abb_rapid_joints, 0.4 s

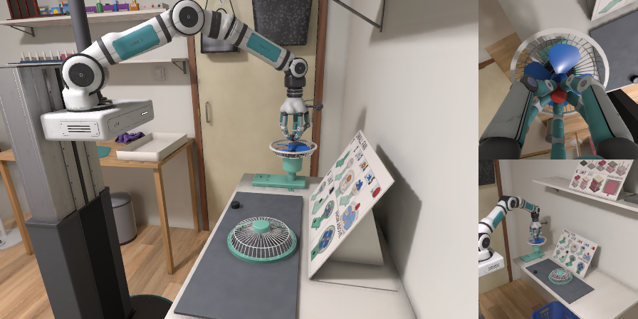R joints -24 58 61 0 61 -166, 697 282 1104, 0 0 -100, -98 -17 0, 21, tips 0 -17 146, 18 -6 146, 12 15 146, -11 16 146, -17 -5 146. Torso joints 900. Base. Camera 683 -852 1405, -17 93 -33, 99 16 -3
MoveAbsJ [-23.8,58.3,60.6,0.1,60.9,-166.3], vmax, fine, tool0;
g_MoveTo 21.3;
Set_thumb [0.0,-17.4,145.8];
Set_index [17.8,-5.9,146.5];
Set_middle [11.6,15.5,146.3];
Set_ring [-11.1,15.7,145.9];
Set_little [-17.3,-5.3,146.5];
Set_torso [899.8];
Set_base [0.0,0.0,0.0];

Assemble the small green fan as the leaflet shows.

MoveAbsJ [-23.7,59.1,60.5,0.1,60.3,-166.3], vmax, fine, tool0;
g_MoveTo 6.3;
Set_thumb [0.0,-4.0,138.2];
Set_index [-2.4,1.2,134.4];
Set_middle [-0.5,-1.3,134.8];
Set_ring [2.6,0.6,134.3];
Set_little [4.7,-0.2,133.5];
